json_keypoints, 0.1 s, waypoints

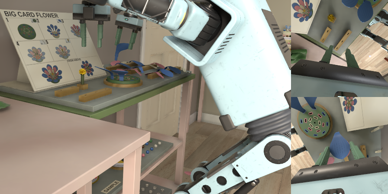R 507 -59 961, 15 13 -98, 99 -7 14, 62. L 414 290 991, 0 0 -100, -93 -38 0, 40. Base. Camera -219 1121 1085, 44 -86 -25, -88 -47 5
{"right": {"points": [488.9, -74.9, 1079.0, 466.4, -56.4, 955.6, 547.6, -61.9, 967.3]}, "left": {"points": [414.8, 290.6, 1111.4, 386.5, 278.6, 991.6, 442.3, 301.5, 991.3]}, "base": [0.0, 0.0, 0.000]}

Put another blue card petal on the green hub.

{"right": {"points": [477.8, -59.2, 1071.8, 442.0, -52.4, 950.6, 520.2, -36.3, 954.8]}, "left": {"points": [414.8, 290.7, 1111.3, 386.4, 278.7, 991.5, 442.2, 301.6, 991.1]}, "base": [-0.2, 0.4, 0.000]}
